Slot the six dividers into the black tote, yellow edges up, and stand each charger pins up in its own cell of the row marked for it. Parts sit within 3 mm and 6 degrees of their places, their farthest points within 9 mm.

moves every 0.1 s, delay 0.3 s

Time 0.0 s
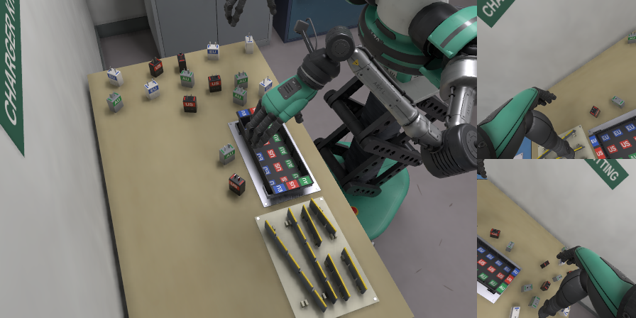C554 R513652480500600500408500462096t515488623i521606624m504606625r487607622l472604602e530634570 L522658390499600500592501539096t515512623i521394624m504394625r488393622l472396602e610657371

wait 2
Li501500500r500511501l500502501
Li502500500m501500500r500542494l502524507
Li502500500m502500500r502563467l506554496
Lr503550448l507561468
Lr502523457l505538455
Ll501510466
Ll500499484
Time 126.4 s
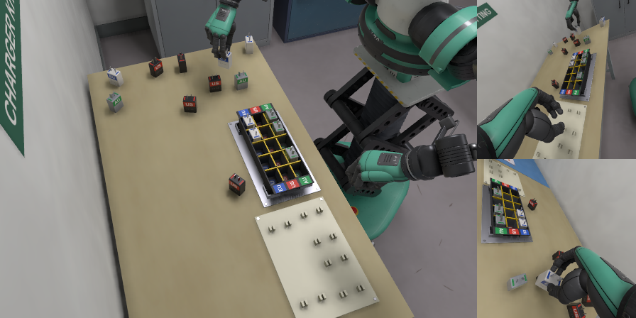C554 R493699501499600497451497413022t515528624i524565625m507565625r490542557l478541552e549654598 L573684370495600502588505453014t515467624i524439626m506439625r490459566l478461560e675637377

R518491449500513500500e469502455
R518491448500514500500e470500449
R517492448500514500500e474499445
R517492448500513500500e478499441
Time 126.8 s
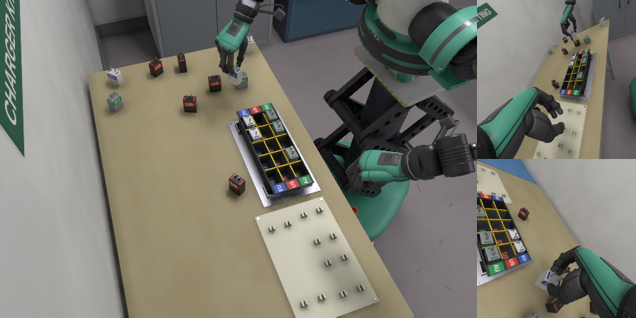C554 R501696479499600498435497424022t515528624i524565625m507565625r490542556l478541551e536657584 L573684370495600502588505453014t515467624i524439626m506439625r490459566l478461560e675637377

R518492449499513500500e484497438
R518496449499513500500e489498438
R518498448500513501500e495497435
R518506450500513501500e502500436
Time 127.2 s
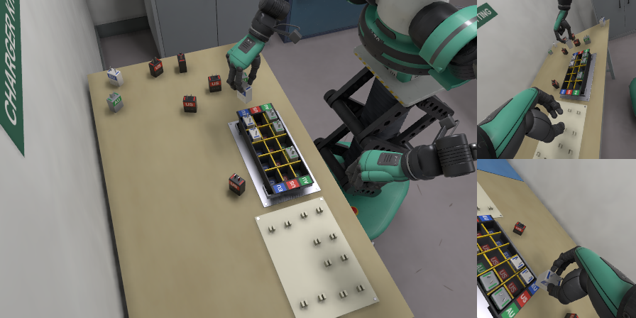C554 R507692459498600498422497437022t515528624i524565625m507565625r490542556l478541551e525657561 L573684370495600502588505453014t515467624i524439626m506439625r490459566l478461560e675637377

R516512454500513500500e507502442
R513519466500513500500
R508522479499513500500
R504520489499510501500
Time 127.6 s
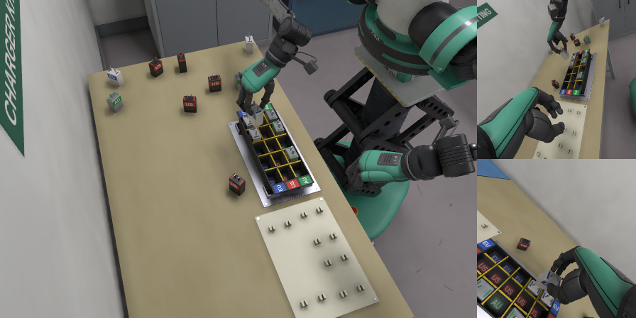C554 R515693434498600498410497456022t515528624i524565625m507565625r490542556l478541551e522656533 L573684370495600502588505453014t515467624i524439626m506439625r490459566l478461560e675637377

R502516496500506501500
R501509499500503500500
hold
hold
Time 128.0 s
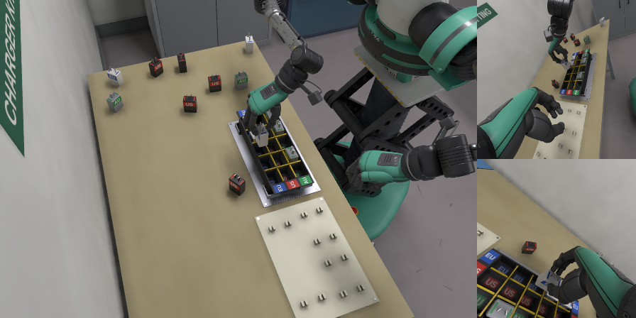C554 R518702425497600499404497472022t515528624i524565625m507565625r490542556l478541551e525659518 L573684370495600502588505453014t515467624i524439626m506439625r490459566l478461560e675637377

hold
R501506501500499501500
R501513500501497501500
R501518500501498501500
R501521500
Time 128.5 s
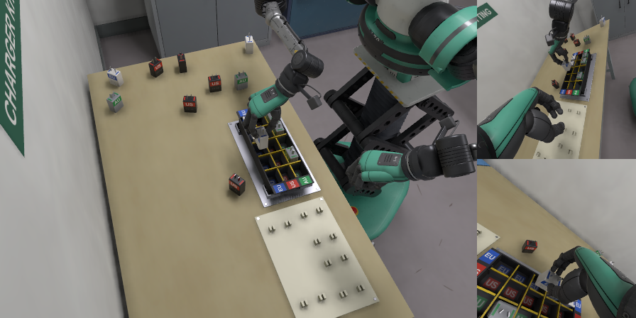C554 R519703425497600499404497474022t515528624i524565625m507565625r490542556l478541551e526661517 L573684370495600502588505453014t515467624i524439626m506439625r490459566l478461560e675637377

R501521500e501506500
R500518500
R499514500
R500510500t501509498i500496499m499495498r500501500
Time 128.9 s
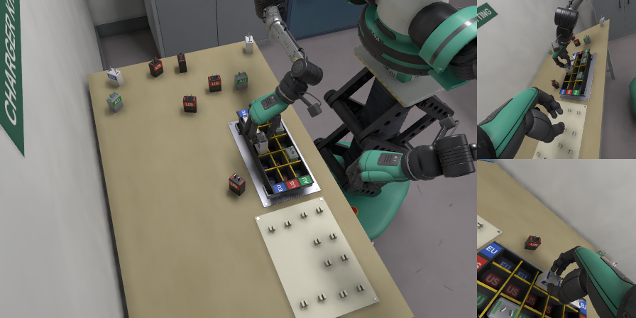C554 R519711425496600500404496471022t515528624i524565625m507565625r490542556l478541551e526664517 L573684370495600502588505453014t515467624i524439626m506439625r490459566l478461560e675637377

R500506501t500503500i500499500m500498500
R500503501t500499500i500501500m500501500r500499500
Rt500499500i500502500r500499500
Rt500499500i500502500m500502500
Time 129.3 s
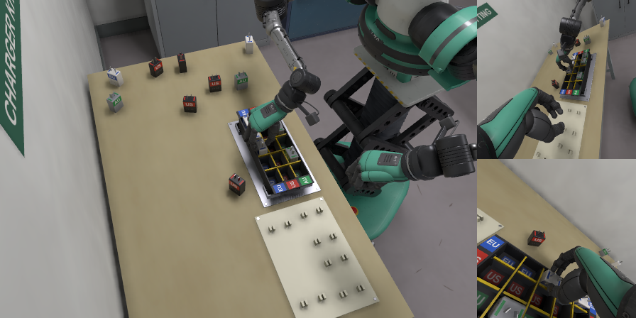C554 R519717425496600500404496471022t515528624i524565625m507565625r490542556l478541551e527666517 L573684370495600502588505453014t515467624i524439626m506439625r490459566l478461560e675637377

Rt500498500i500503500m500503500
Rt500496500i500504500m500505500r500500501l500499501
Rr500498503l500499504
Ri500502500r500499506l500499503
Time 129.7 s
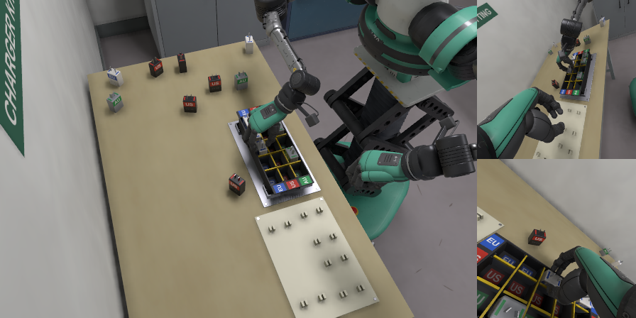C554 R519718425496600500404496471025t515526625i524566625m507566626r490542556l478541552e527666517 L573684370495600502588505453014t515467624i524439626m506439625r490459566l478461560e675637377

R500498500i500501500r500499504l501498503
R500491500r500500503l501498503
R500483501500498500500t500499500i500502500m500501500r500500502l501499503
R498480510500492500500r500500502
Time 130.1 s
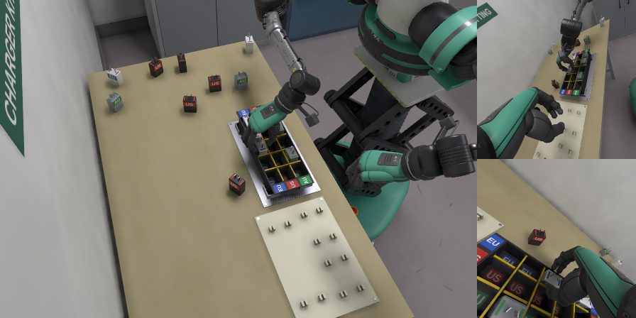C554 R519718425496600500404496471034t515522625i524570625m507571626r490540560l478540554e527666517 L573684370495600502588505453014t515467624i524439626m506439625r490459566l478461560e675637377

R496482520500486500500r500500502l500500502
R494487528500482499500r500500502
R494492531500481499500r500500502e492492547
R493495532500482499500l500501501
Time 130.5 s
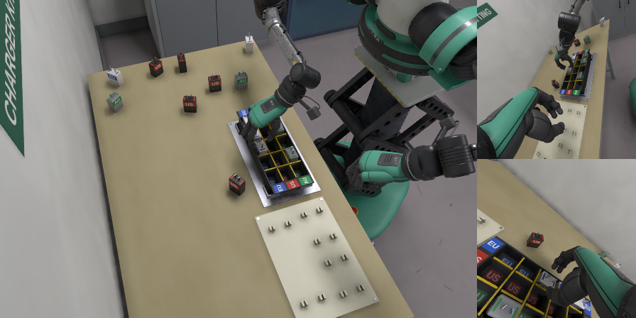C554 R518712427496600499406496466036t515522625i524572625m507572626r490540563l479539558e526664520 L573684370495600502588505453014t515467624i524439626m506439625r490459566l478461560e675637377

R493496531500482499500
R494498531500481499500
R494498532500481500500
R493499532500482500500
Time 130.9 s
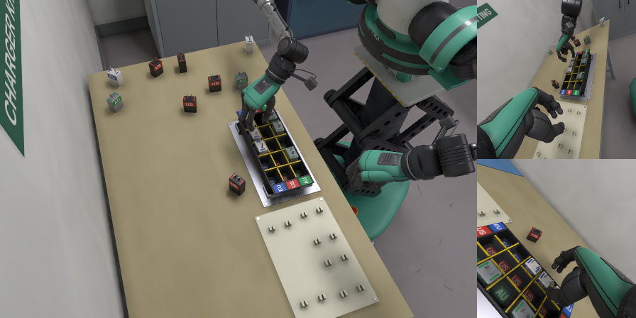C554 R516708439496600498418496443036t515522625i524573625m507572626r490540566l479539559e522661540 L573684370495600502588505453014t515467624i524439626m506439625r490459566l478461560e675637377

R493499532500482499500
R493499532500482499500
R493500531500482499500e513492535
R493500531500482500500
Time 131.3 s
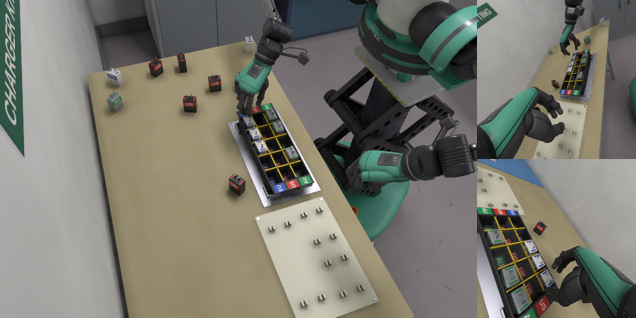C554 R513708453497600498437496422036t515521625i524573625m507572626r490540566l478539560e525660560 L573684370495600502588505453014t515467624i524439626m506439625r490459566l478461560e675637377

R492500532500482500500
R493500532500481500500
R493501532501481499500
R493501531501481499500
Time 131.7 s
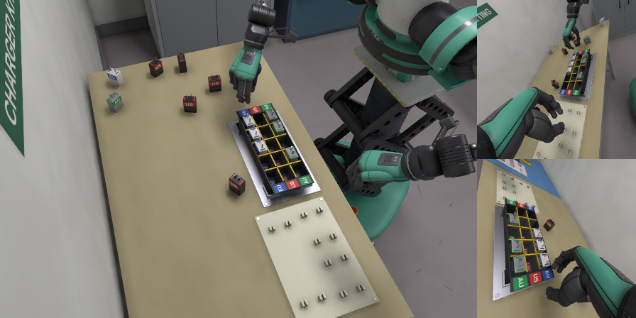C554 R510708467498600497461497408036t515521625i524573625m507572626r490540566l478539560e531658575 L573684370495600502588505453014t515467624i524439626m506439625r490459566l478461560e675637377

R492501531500481500500
R493502531500481500500
R493503531501482500500
R494504528501482500500
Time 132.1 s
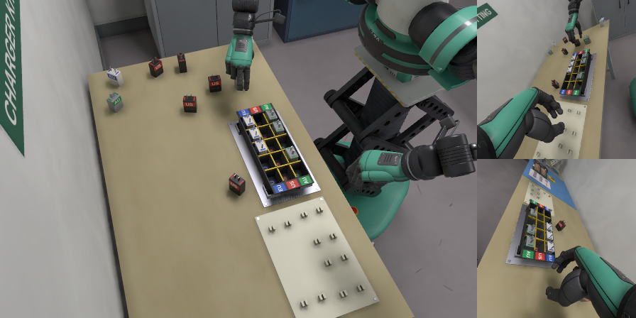C554 R507708479500600497484497401036t515521625i524573625m507572626r490540566l478539560e537657585 L573684370495600502588505453014t515467624i524439626m506439625r490459566l478461560e675637377

R495504523501482500500
R496506519501486500500
R496507514501490500500
R498505508
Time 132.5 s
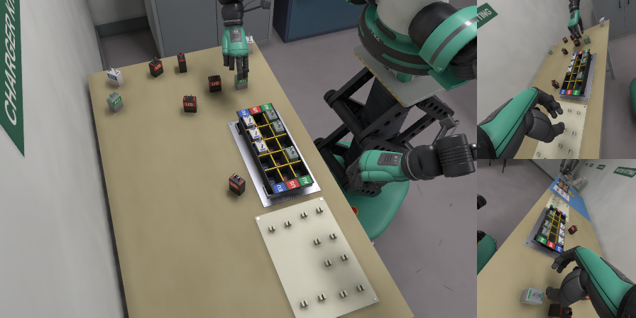C554 R504709494501600497515497401036t515521625i524573625m507572626r490540566l478539560e541657590 L573684370495600502588505453014t515467624i524439626m506439625r490459566l478461560e675637377

hold
R500500500500500500500
hold
hold
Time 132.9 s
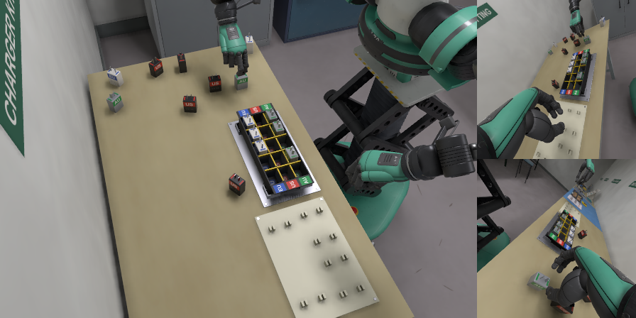C554 R503711500501600498531498405036t515521625i524573625m507572626r490540566l478539560e541658590 L573684370495600502588505453014t515467624i524439626m506439625r490459566l478461560e675637377

R505507502
R509514503
R507517502
R502516501t500504500i500497500m500496500
R500513500t500506500i500495500m500494500e499499499
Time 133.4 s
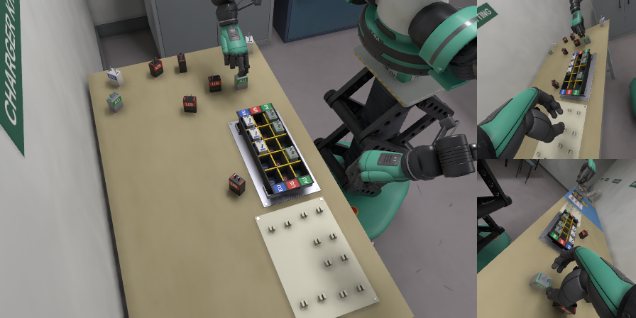C554 R504714500501600498530498405036t515521625i524573625m507572626r490540566l478539560e542658590 L573684370495600502588505453014t515467624i524439626m506439625r490459566l478461560e675637377

R500508500i500495500m500494500
Rt500505500i500495500m500494500
R501501500t500505500i500495500m500494500
Rt500500499i500495500m500499499
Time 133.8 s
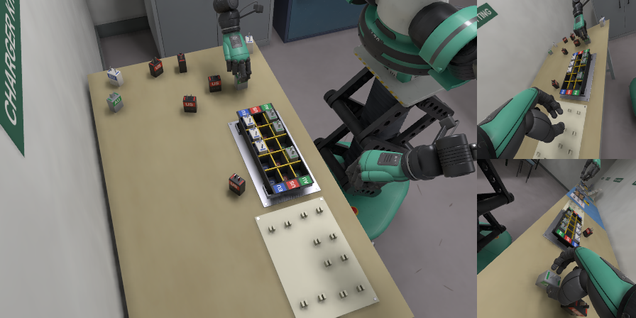C554 R505720501501600498531498405028t515526625i524569625m507568626r490540566l478539560e542659591 L573684370495600502588505453014t515467624i524439626m506439625r490459566l478461560e675637377

Rt500503499i500499500m500497499
Rt500508498i499498499m499496498r500500499l500500499
Rt501513497i499497498m499494498r500500497l501500497
Rt501514497i499495499m499493498
Ri499495499r500500497l501501497
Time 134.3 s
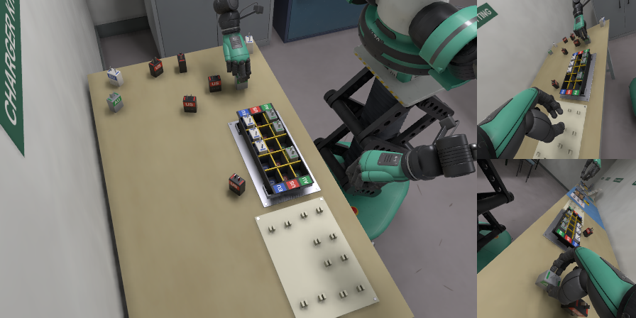C554 R505720500501600498531498405024t515526625i524565626m507565626r490540566l478539560e542659591 L573684370495600502588505453014t515467624i524439626m506439625r490459566l478461560e675637377

R500498500t501512497r500500497l501500498
R501490498500503500500i500494498m500493497l500500498
R502480494500506500500i500494498r499500497l500500498
R506475486500512500500
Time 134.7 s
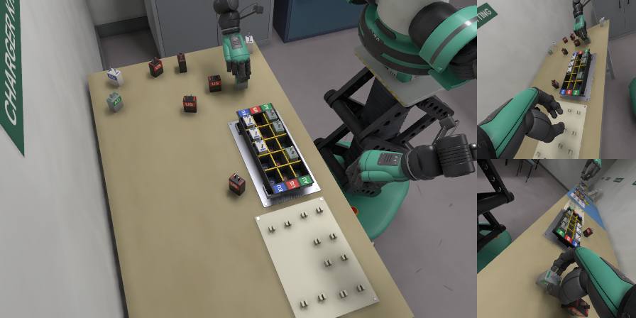C554 R505720501501600498531498405022t515528624i523565626m506565626r491540563l479540557e542659591 L573684370495600502588505453014t515467624i524439626m506439625r490459566l478461560e675637377

R510475478500517500500r500501497l500501498
R513476472500518500500
R515479467499518500500
R516482465499519500500t500512497r499501498l500501498
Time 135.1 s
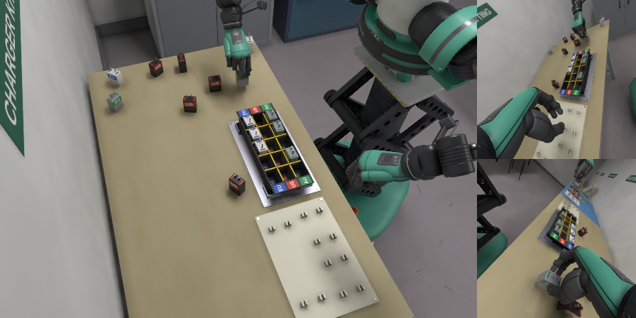C554 R507714498501600498521498402022t515528624i524565625m506564626r490540559l479540554e543657592 L573684370495600502588505453014t515467624i524439626m506439625r490459566l478461560e675637377

R517484465500519499500
R517485464500519499500
R517486463500519500500r500502499e481494475
R517487463500519500500e479493468
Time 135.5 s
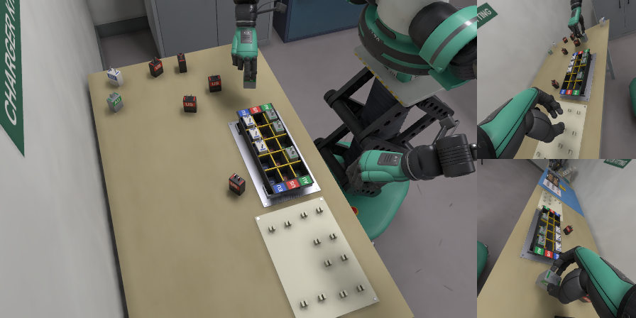C554 R512705484500600498494498400022t515528624i524565625m506564626r490541557l479541552e540656589 L573684370495600502588505453014t515467624i524439626m506439625r490459566l478461560e675637377

R517488464499520500500e480495464
R517490464499520500500e481496459
R516488463500519500500
R517491463500519500500
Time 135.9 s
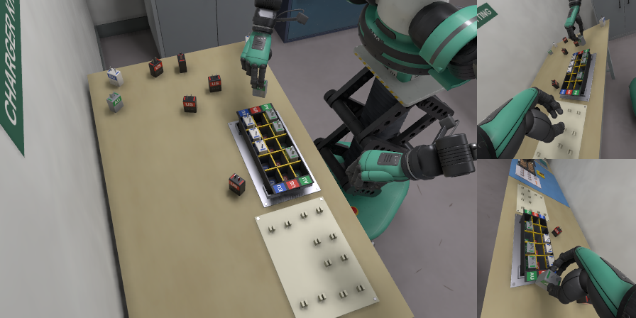C554 R519698468500600498466498406022t515528624i524565625m506564626r490543556l478542551e531654577 L573684370495600502588505453014t515467624i524439626m506439625r490459566l478461560e675637377

R517494462500519500500
R517497462500519500500
R517501464500519500500e498495442
R514507469500519500500e502497448
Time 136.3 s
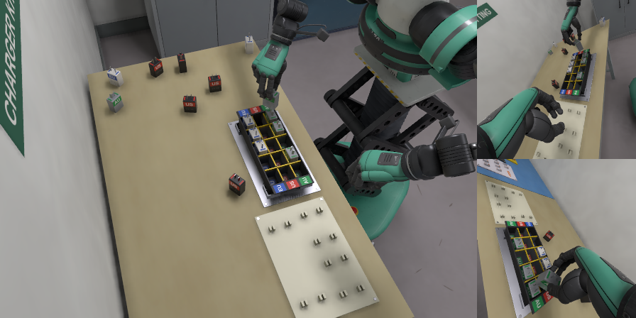C554 R527694452499600498440498420022t515528624i524565625m506564626r490543556l478542551e524652557 L573684370495600502588505453014t515467624i524439626m506439625r490459566l478461560e675636377

R511512475500519500500e505502454
R508516483500519500500e506506464
R505516490500518501500
R502514496499514501500
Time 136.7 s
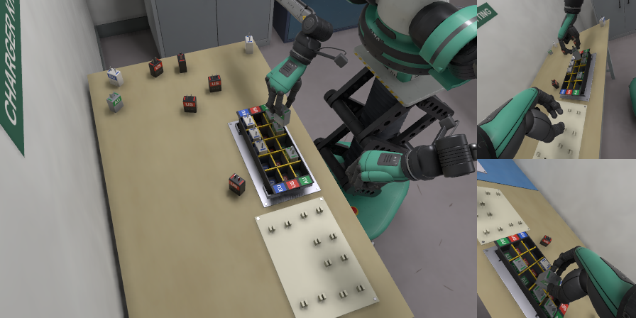C554 R533695437499600498420498440022t515528624i524565625m506564626r490543556l478542551e522651533 L573684370495600502588505453014t515467624i524439626m506439625r490459566l478461560e675636377

R501511499499509500500
R500506500500504500500
hold
hold
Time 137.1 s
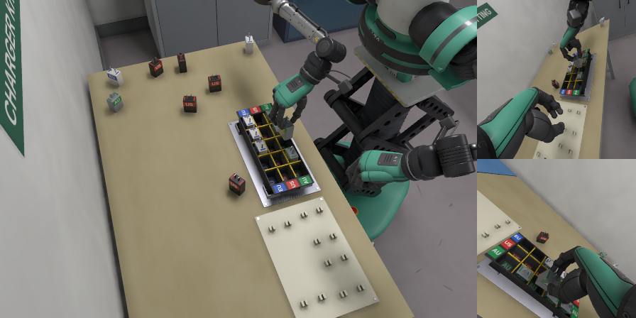C554 R536701431498600499408498460022t515528624i524565625m506564626r490543556l478542551e524654521 L573684370495600502588505453014t515467624i524439626m506439625r490459566l478461560e675637377

R501499500500500500500
R501500500
R500506499501502500500
R500513499501503499500
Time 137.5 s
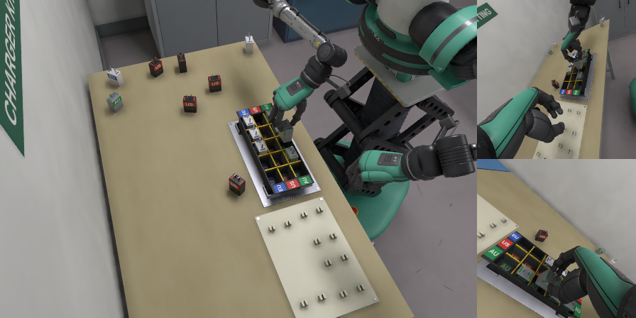C554 R536703431498600498406498466022t515528624i524565625m506564626r490543556l478542551e525655520 L573684370495600502588505453014t515467624i524439626m506439625r490459566l478461560e675637377

R500518499
R501521500
R501521501
R501518501e501505499
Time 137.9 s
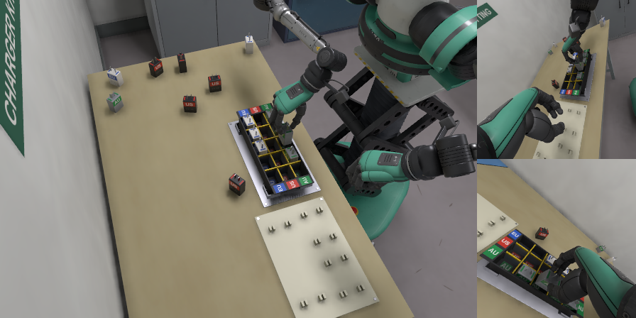C554 R536707431499600499405499468022t515528624i524565625m506564626r490543556l478542551e525656518 L573684370495600502588505453014t515467624i524439626m506439625r490459566l478461560e675637377

R501514500
R501510500t500509498i499496499m500495499
R500506501t500503500i500499500m500498500
R500503501t500499500i500501500m500501500
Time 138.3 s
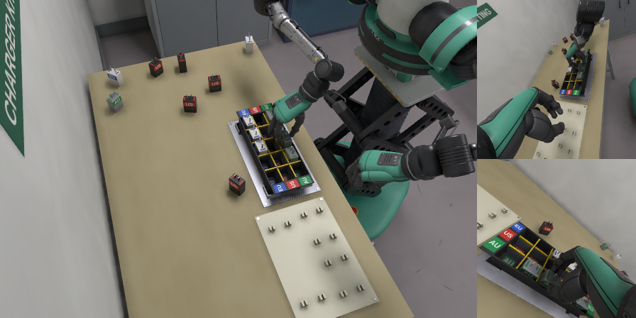C554 R536716431499600499405498468022t515528624i524565625m506564626r490543556l478542551e526660518 L573684370495600502588505453014t515467624i524439626m506439625r490459566l478461560e675637377

Rt500499500i500501500
Rt500498500i500502500m500502500
Rt500498500i500502500m500502500
Rt500496500i500505500m500506500r500499501l500499501
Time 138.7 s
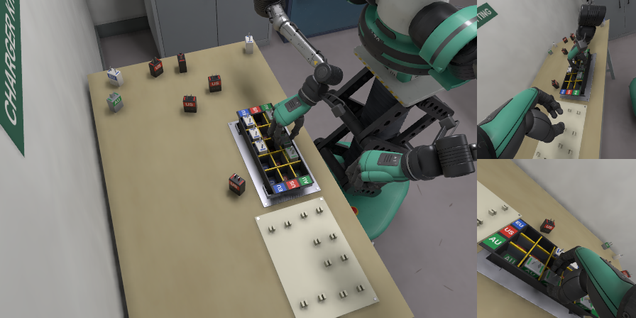C554 R536718431499600499405499468024t515527625i524566625m506565626r490543556l478542551e526661518 L573684370495600502588505453014t515467624i524439626m506439625r490459566l478461560e675637377

Ri500503500m500505499r500499502
Ri500502500m500503499r500498506l501498505
R500498500r500499504l501499504
R500491500r500497504l501498504
R500482502500499500500t500498500i500502500m500502500r500498503l500500504
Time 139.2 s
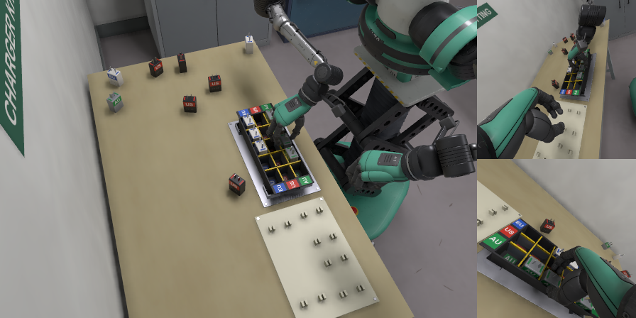C554 R536718431499600499405499468033t515523625i524570625m506571626r490542557l478541552e526661518 L573684370495600502588505453014t515467624i524439626m506439625r490459566l478461560e675637377

R497474515500493499500t500495500i500506500m500505500r500499503l500500504
R493472531501487498500r500500502l500500502
R490479544501483498500r500500502l501500501e489485559
R489489550501483498500r500501502e494489567
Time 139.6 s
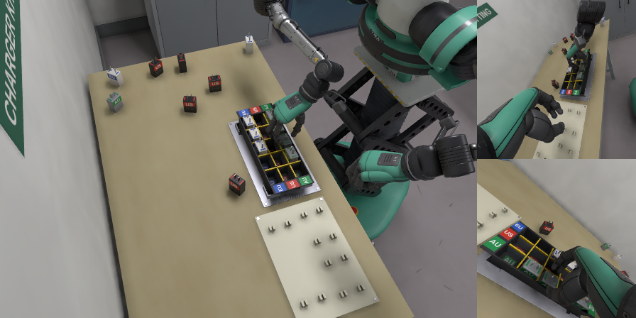C554 R536716431499600499405498468034t515522625i524571625m506571625r490540562l479539556e525660519 L573684370495600502588505453014t515467624i524439626m506439625r490459566l478461560e675637377

R489495552502483497500e501494572
R489498552502483497500e509497573
R489501552502483498500e517498571
R489503552502483498500e525498568
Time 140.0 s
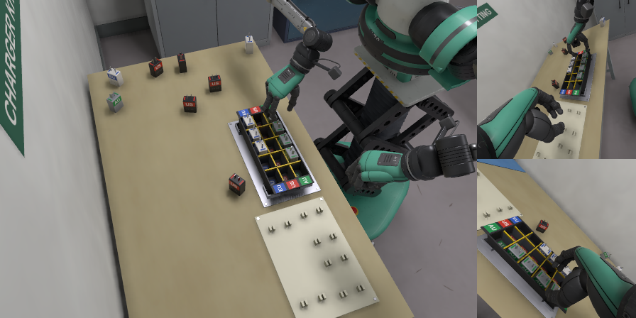C554 R533706448501600500415501448044t515517625i524576625m506576625r490539565l479539559e522654542 L573684370495600502588505453014t515467624i524439626m506439625r490459566l478461560e675637377

R488502552502483498500
R488502552502483498500
R488503552502483498500
R488503552503483499500
